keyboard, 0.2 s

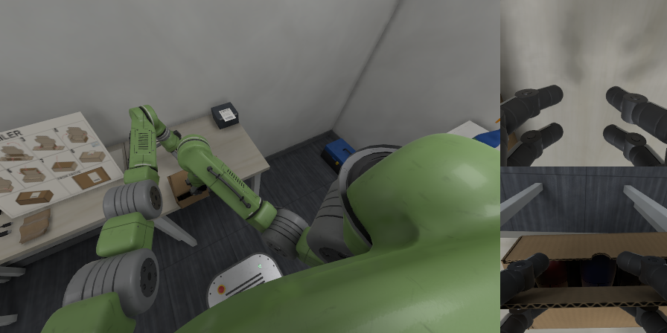R -164 582 314, -11 97 20, -87 0 -50, 55, tips 19 -35 146, 18 35 146, -18 35 146, -18 -36 146. L -305 635 505, 19 96 19, -50 -7 86, 35, tips 19 26 146, 18 -25 146, -18 -26 147, -18 26 146. Base. Camera 1475, 0 83 56, 100 0 0

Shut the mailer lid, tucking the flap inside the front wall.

R> d2 f27 s4 middle 0 1 1
